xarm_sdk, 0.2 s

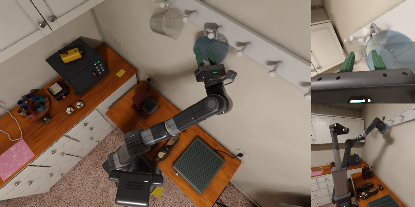R 7 -571 947, 82 -53 20, -48 -84 -25, 42. Camera -160 -112 1450, 27 -30 -92, -73 -69 1
arm.set_servo_cartesian([6.5, -571.0, 946.7, -50.7, -71.5, -160.7])
arm.set_gripper_position(327)

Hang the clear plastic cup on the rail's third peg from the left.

arm.set_servo_cartesian([-14.9, -559.2, 947.1, -50.6, -71.5, -160.7])
